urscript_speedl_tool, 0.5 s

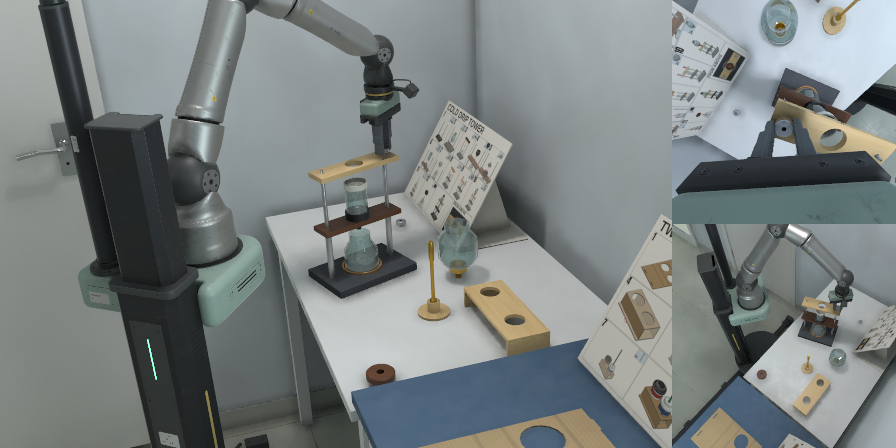R 52 648 1841, 0 100 1, -52 0 -85, 26. Base. Camera 954, -4 41 91, 100 9 0

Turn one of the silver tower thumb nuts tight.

speedl(in_tool([0.000, 0.000, 0.000, 0.00, 0.01, 2.19]), a=5)
rq_move(255)
set_base([0.000, 0.000, 0.000])
